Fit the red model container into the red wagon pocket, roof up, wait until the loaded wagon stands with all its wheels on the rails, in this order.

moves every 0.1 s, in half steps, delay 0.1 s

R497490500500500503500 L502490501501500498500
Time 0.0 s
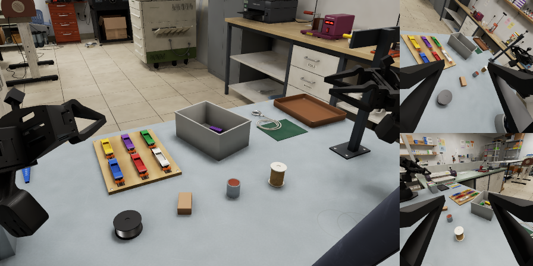C529 R563549384402508516516499599066 L464550345551530581584461462066

R494492501507500498500
R487492500513498490500
R473498499528494473500
R456504499540490458500
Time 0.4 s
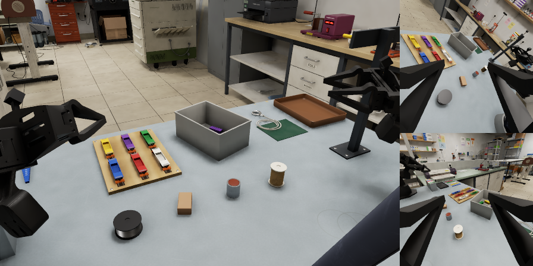C529 R563550384402512516515495599066 L464550345551531581584461462066

R450506499545488451500 L502488501504500498500
R454504500542488454500
R463498502538488464500
R466496504536488470500
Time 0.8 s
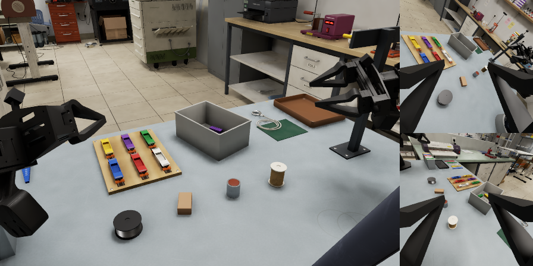C529 R556553384407534514505474597066 L464550346550530581584462462066

R468496503536486472500
R466496502538484471500
R462498501540478465500
R456500502542474459500
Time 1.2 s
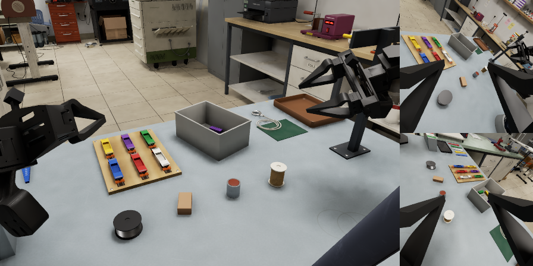C529 R552556384413548514494462592066 L464550346550530581584462462066

R453504502545468451500
R448508503548460444500
R442512503554448433500
R440516509554440426500
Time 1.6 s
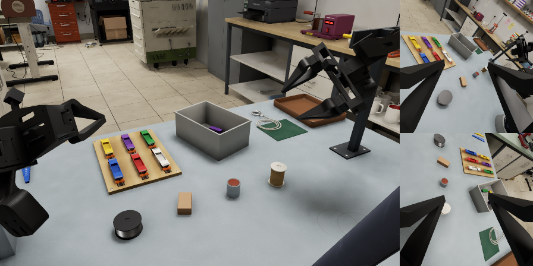C529 R545559383428568513465449578066 L464550346550530581584462462066

R440518519551434423500
R449518544547430422500
R458518571546428424500
R471516596542426426500
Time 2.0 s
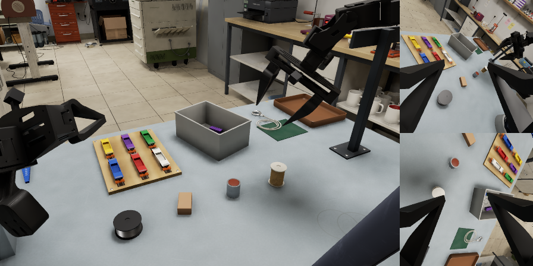C529 R537564386459590513420457541066 L464550346550530581584462462066

R478516617540424428500
R487518626534422426500
R491520627527422425500
R492518625521422423500
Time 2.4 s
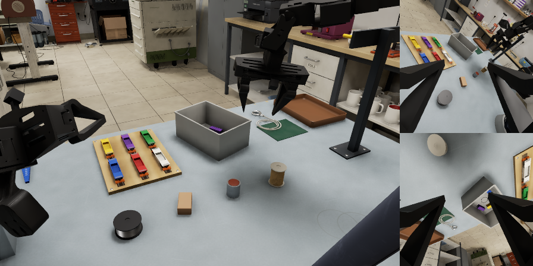C529 R534569403492597522401494492066 L464550346550530581584462462066

R491516624514424423500
R488514614509434429500
R490516598505448441500
R492512572503466460500
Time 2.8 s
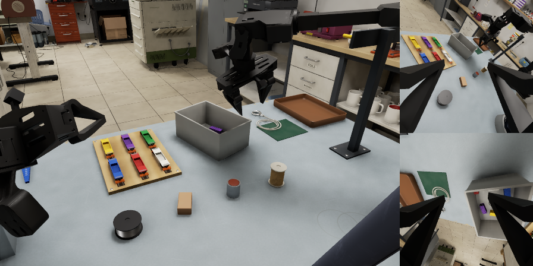C529 R533574422522592531420536452066 L464550346550530581584462462066

R493506545503480477500
R493498525
R495494514502496497500
hold
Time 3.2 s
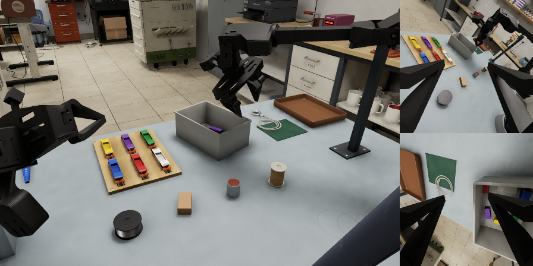C529 R533578428532588534433547443066 L464550346550530581584462462066

hold
hold
R490476503507498508500
R486474502509494512500
R480498500510492513500
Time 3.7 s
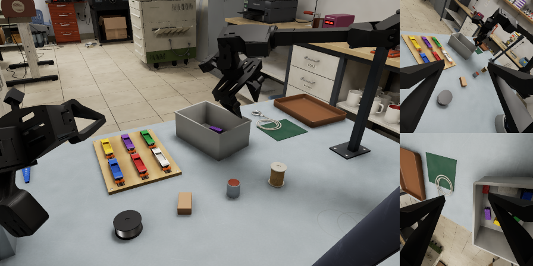C529 R533578429533588535434548442066 L464550346550530581584461462066

R480526500510490510500
R483542499
R489548501508494506500
R493550502
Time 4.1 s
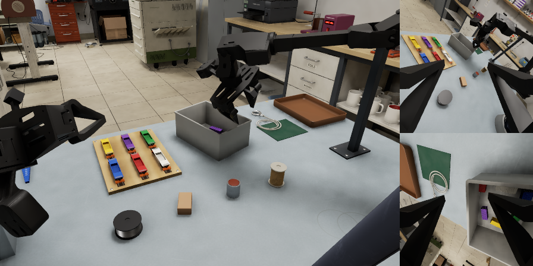C529 R530583429528588539435548441066 L464550346550530581584461462066

R498546503504498501500
R498532503
R500522503
hold
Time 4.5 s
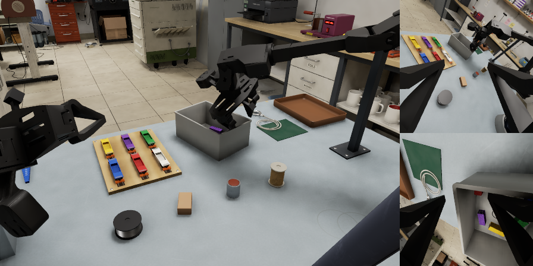C529 R529590429526587542434548442065 L464550346550530581584461462066

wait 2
R504510498500500497500
R502506501
R503512502
R504518505
R505528506
R507534508498500496500
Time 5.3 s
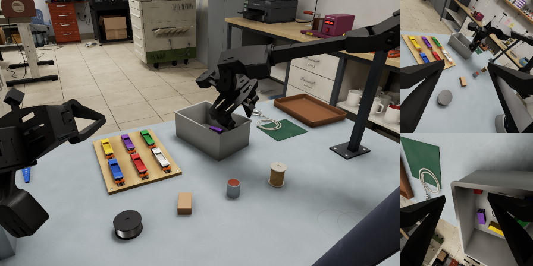C529 R529590430525587542434547442064 L464550346550530581584461462066

R509538504
R510538503
R495512504499498504500
R482500504501498516500
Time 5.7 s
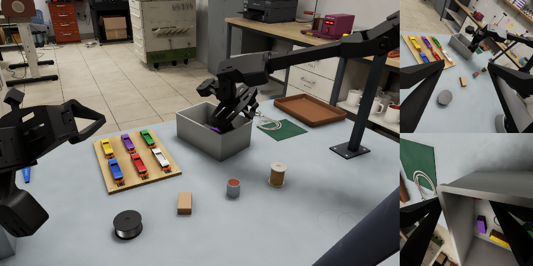C529 R530596430527587541435548441066 L464550346550530581584461462066

R474498505501496521500
R470494507503496525500
R465494506502496527500
R464494505502496530500
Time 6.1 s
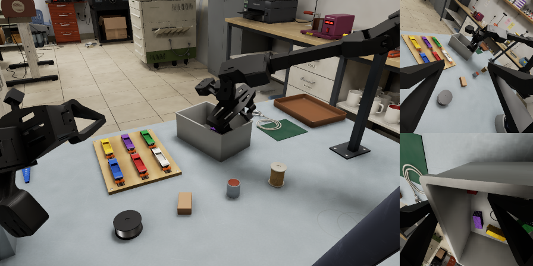C529 R526597431519589543433543440065 L464550346550530581584461462066

R464494505501496528500
R464492505502498527500
R470488502503498522500
R474482501503498520500
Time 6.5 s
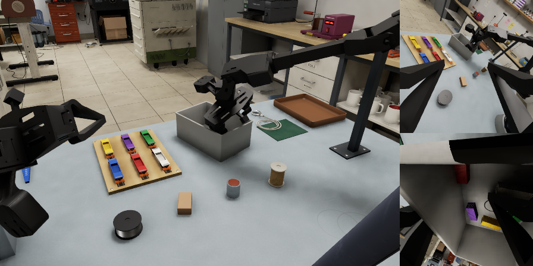C529 R521598432506590544429535438065 L464550346550530581584461462066

R479458501504498518500
R480430503505498516500
R483410502505498516500
R486392502
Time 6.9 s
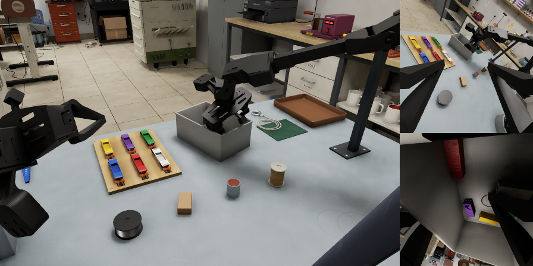C529 R519597432501590544428531438066 L464550346550530581584461462066

R489378501
R489370501503498512493
R487366497501496516500
R486372492498494519484
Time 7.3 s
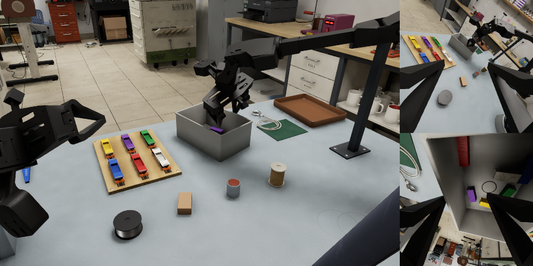C529 R518586432499590544428530437059 L464550346550530581584461462066

R486398482493492520500
R487426475489488521482
R482452471486486522500
R481466473487484523489
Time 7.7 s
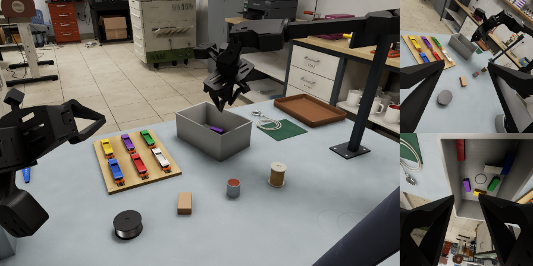C529 R517577429491592538431522432033 L464550346550530581584461462066

R485472481490488520500
R489470489495492516500
R494466495497496513500
R494464498
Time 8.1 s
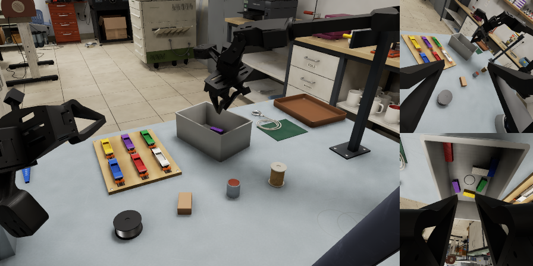C529 R514579425484594531434513426026 L464550346550530581584461462066

hold
hold
hold
R502470507504504501504
R510474510503508492515
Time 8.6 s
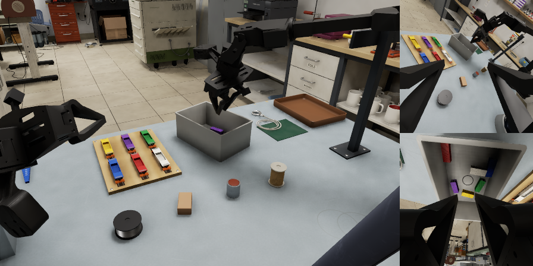C529 R514579425483594530435512425026 L464550346550530581584461462066

R528470516507516480500
R541468522510522467517
R557466528514528458500
R564466531518532453515
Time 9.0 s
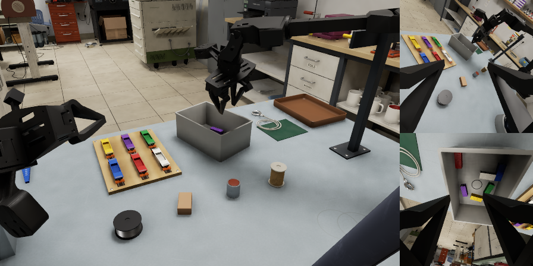C529 R519577427498594533431523432054 L464550346550530581584461462066

R564480531518530456500
R557498528518526463500
R541522522513518473500
R528542516511512483500
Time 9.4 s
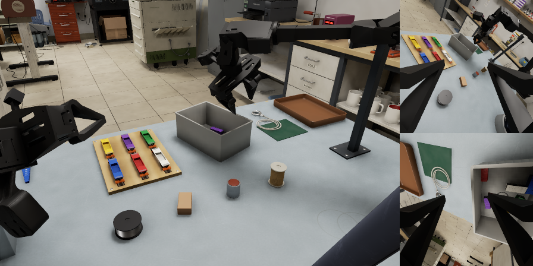C529 R530577431527588539430546446065 L464550346550530581584461462066

R516554512507506490500
R510562510505502494500
R506556509
R505544506
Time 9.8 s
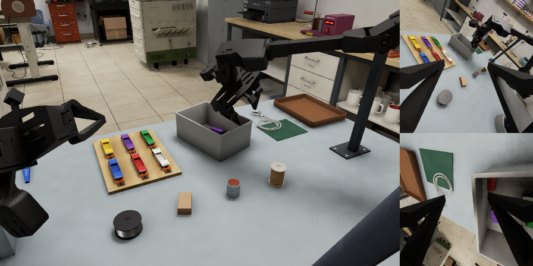C529 R533587433534585540431552450065 L464550346550530581584461462066

R504528505503502500500
R502516507
hold
hold
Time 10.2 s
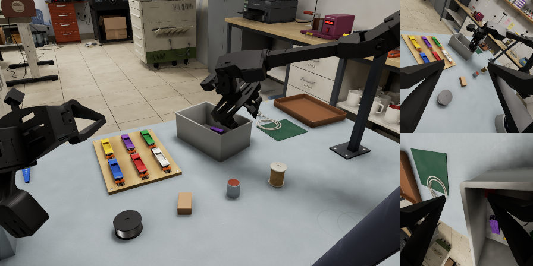C529 R533592433535584540431553450065 L464550346550530581584461462066

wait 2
R502496504
R504500505
R502504507
R501508508503500502500
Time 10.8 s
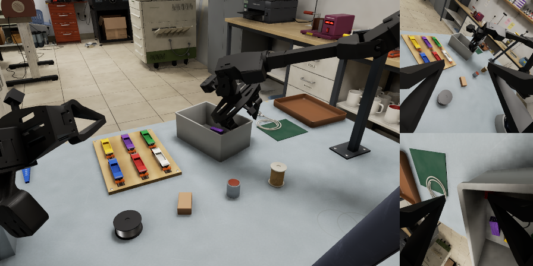C529 R533593433536584540432553450065 L464550346550530581584461462066

R500508510
R496506509504500505500
R484502511502500507500
R474498511501498511500
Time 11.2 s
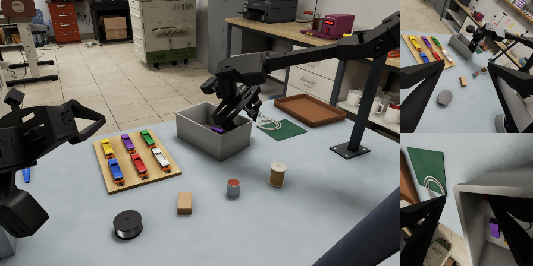C529 R533595433535584541432553450063 L464550346550530581584461462066

R464500510501498516500
R460500507499496517500
R458500506499498517500
R458500506501498516500
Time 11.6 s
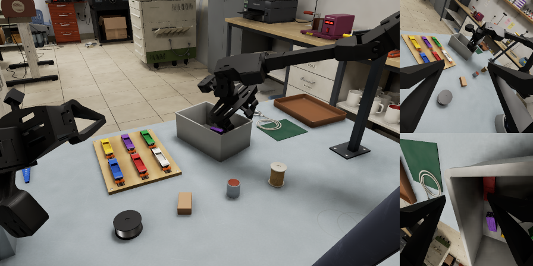C529 R529595434530586542430550449064 L464550346550530581584461462066

R459500504501498516500
R460498502501496516500
R464498500502496514500
R470494500501498511500
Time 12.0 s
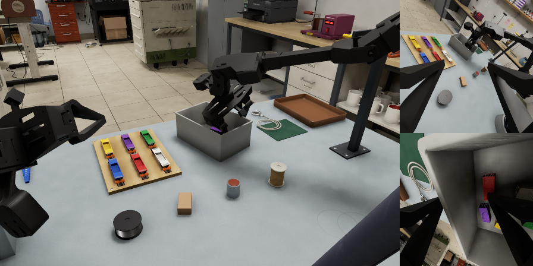C529 R524595435524587543428545448064 L464550346550530581584461462066

R478474499501500511500
R484452498503500512500
R486432499
R487410500 L503488502
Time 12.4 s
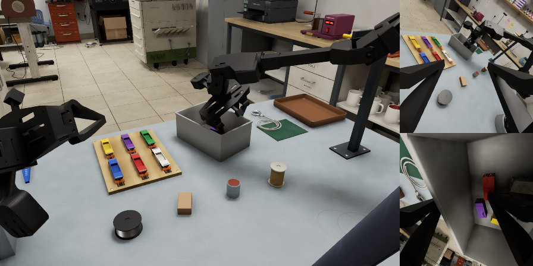C529 R522595435521588543427543447064 L464550346550530581584461462066

R489384501505500514500
R492368501503498515495
R494370495504496518500
R494382488501494521485
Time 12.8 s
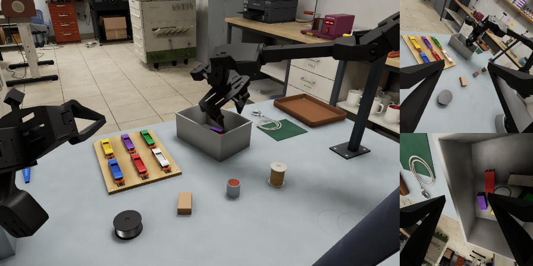C529 R522587435520588542427542447060 L464550345550530581584462462066

R489404479500492530500
R483430469495488536481
R478456466494486541500
R479470469495486539489
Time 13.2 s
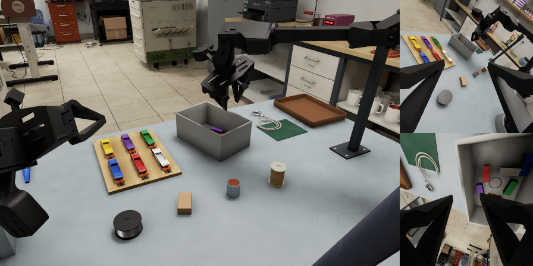C529 R521577433510591541425534443037 L464550345550530581584462462066

R483476477497488533500
R487474485499492524500
R492472491501494518500
R496468495
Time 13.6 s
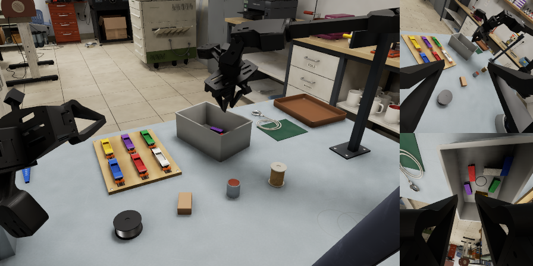C529 R518578428493592538425520437026 L464550345550530581584462462066

R497464498501498511500
R498462499
hold
hold
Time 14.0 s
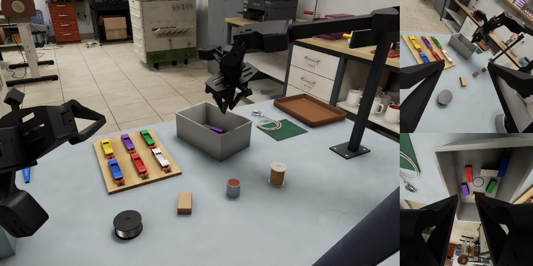C529 R518579427491593537425518436026 L464550345550530581584462462066

R500484503502502507500
R502508504500506503500
R504528508500508503500
R506544509500510503500
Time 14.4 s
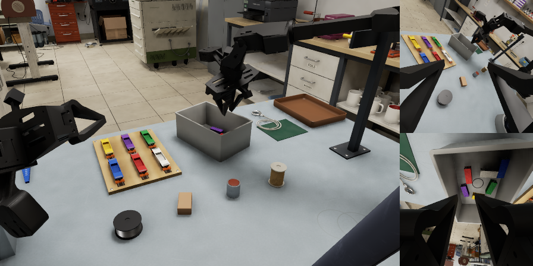C529 R518580427491593536424517437026 L464550345550530581584462462066

R506562509
R502566507502506501500
R498562506
R495552506
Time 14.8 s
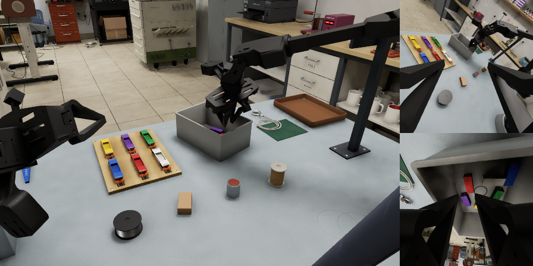C529 R519591428492593536422517440026 L464550345550530581584462462066

R495534506
R496520505502498501500
hold
hold
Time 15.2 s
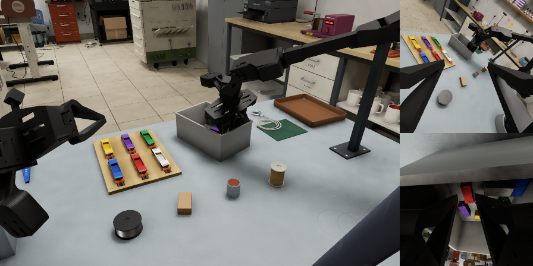C529 R519598428493593537422517440026 L464550345550530581584462462066

hold
hold
R492492507
R491492508502498504500
R491502508
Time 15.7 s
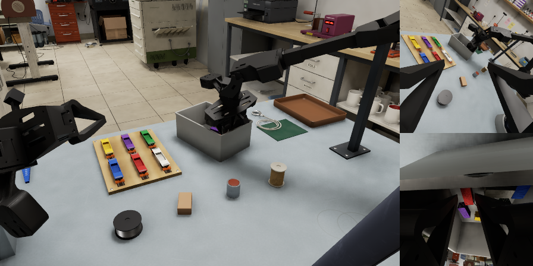C529 R519599428493593536422518440026 L464550345550530581584462462066

R494506508502498504500
R498510506502500501500
R502508504
hold
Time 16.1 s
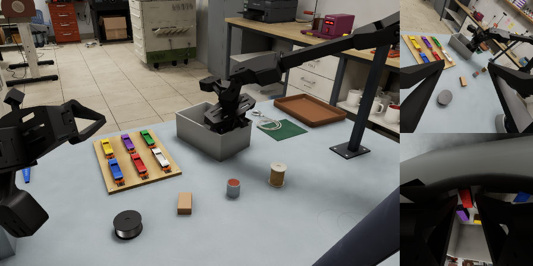C529 R518601428492593536423518439026 L464550345550530581584462462066

R499498504
hold
R499494504502500501486
hold
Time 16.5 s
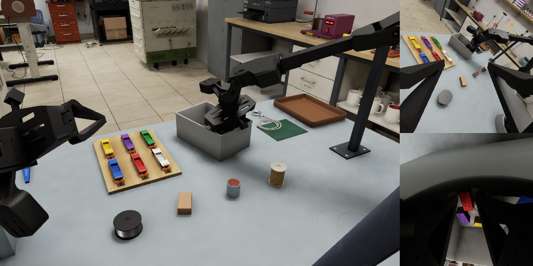C529 R518602428493593536423518439025 L464550346550530581584462462066

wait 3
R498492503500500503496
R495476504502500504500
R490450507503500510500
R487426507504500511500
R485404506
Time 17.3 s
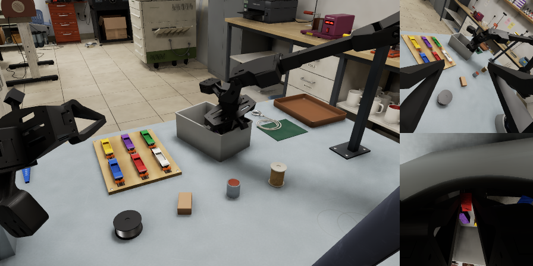C529 R519602428493593536423518439014 L464550346550530581584462462066

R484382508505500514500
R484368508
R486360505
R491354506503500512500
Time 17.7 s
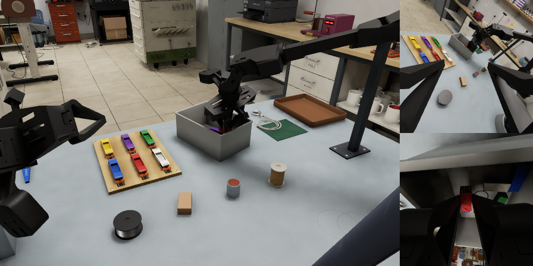C529 R518593428492593536423518439015 L464550346550530581584462462066

R494366505
R495388504
R496414505
R498430506
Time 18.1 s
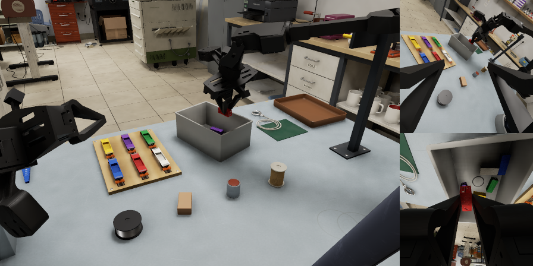C529 R518579428491593536423517438014 L464550346550530581584462462066

R498440506
hold
hold
hold
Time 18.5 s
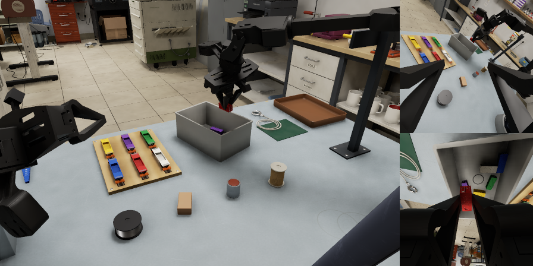C529 R518577428491593536423517438014 L464550346550530581584462462066

R490452487503498512500
R483454467499498514500
R470454437494494521500
R459458408489490527500
R449462385487488530500
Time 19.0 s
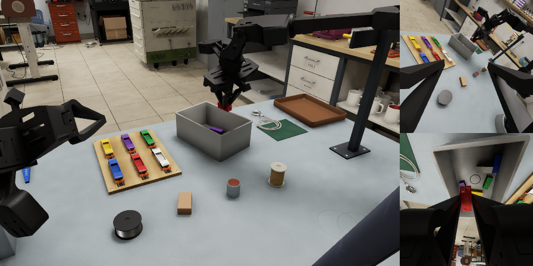C529 R517576425489593534423513438014 L464550346550530581584462462066

R444470376487488530500
R441494374489490521500
R441520377493492512500
R443544383499494502500
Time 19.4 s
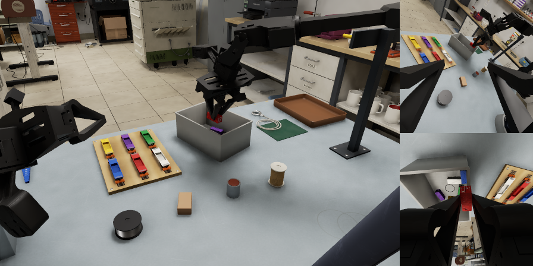C529 R509577407476594526426500433014 L464550346550530581584462462066

R444568392502496491500
R451570407506496489500
R460564427504498491500
R477564452504498495500
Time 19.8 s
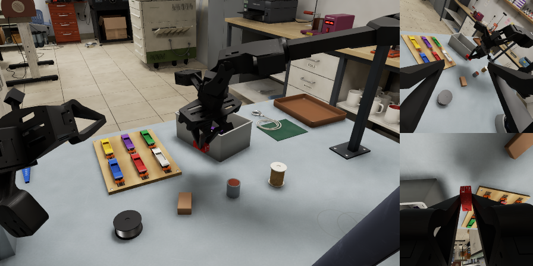C529 R501587389479595524427501432014 L464550346551530581584462462066

R490560477502498497500
R494540495
R499526502502500501500
R499510502
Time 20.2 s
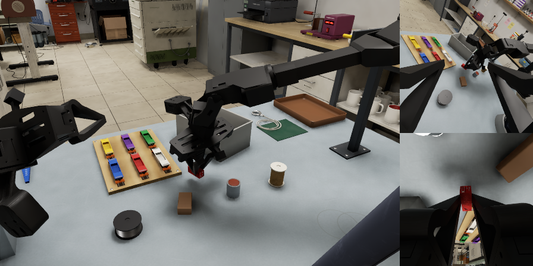C529 R499598383483595525428505431014 L464550346551530581584462462066

hold
hold
hold
R494484501501500506500
R492476501501500508500
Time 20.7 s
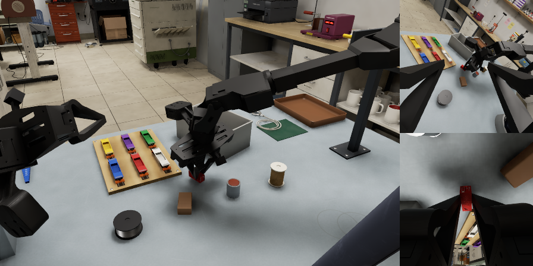C529 R499601383483595525428505431014 L464550346551530581584462462066

R492474501501500511500
R490472500502500514500
R490470500502500514500
R490466500502500514512
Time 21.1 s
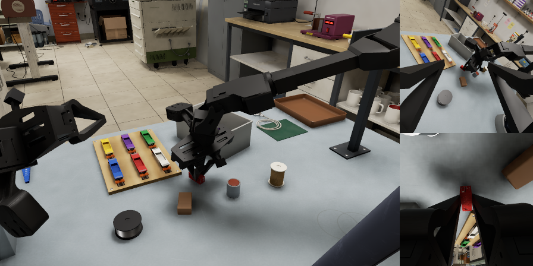C529 R499602383482595526428505431014 L464550346551530581584462462066

hold
hold
hold
hold
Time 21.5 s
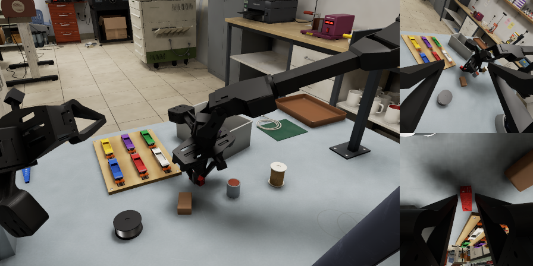C529 R499603383480594526428504431026 L464550346551530581584462462066

hold
R488442499501498511500 L507478520498496496500
R490428497 L509466547494488495494
R499414494500498510500 L505466589478472499500
R516408489497498510500 L497472622465456503491
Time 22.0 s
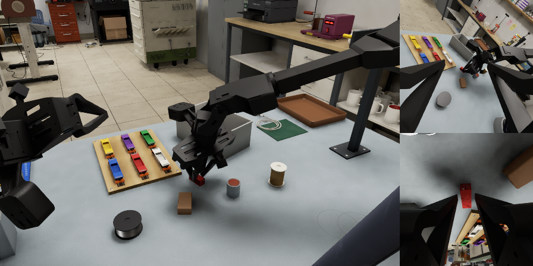C529 R499601383479594526428503431026 L464548349548532582585460466061

R542402484492498517500 L499484636449446504500
R569400480486496525500 L503486638444442500495
R592400475483494532500 L522500623440446497500
R611402474482494534500 L544516607436452494495
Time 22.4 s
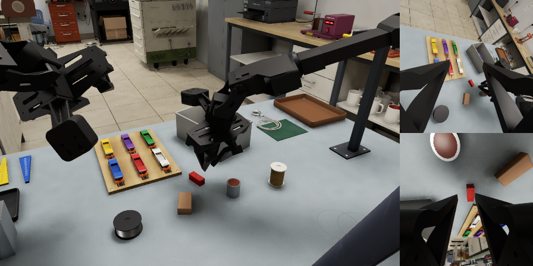C529 R507591380474594521429496430026 L463548370522555580591458503051

R622410475484496531500 L563528591436458491500
R621418477487496527500 L579538578436462491495
R596430483491498521500 L596546559436470491500
R569444490495498516500 L608554543435474490495
